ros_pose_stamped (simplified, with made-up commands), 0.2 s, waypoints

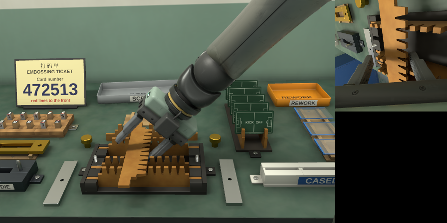R 353 357 864, 0 69 -73, 0 -73 -69, 64. Camera -205 260 1239, 88 5 -47, 4 -100 -3
pose: {position: {x: 0.3532, y: 0.3569, z: 0.8643}, orientation: {x: -0.929, y: -0.001, z: 0.002, w: 0.369}}
gripper: {position: 0.0639}

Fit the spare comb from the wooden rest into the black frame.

pose: {position: {x: 0.3544, y: 0.3583, z: 0.8677}, orientation: {x: -0.892, y: -0.002, z: 0.001, w: 0.453}}
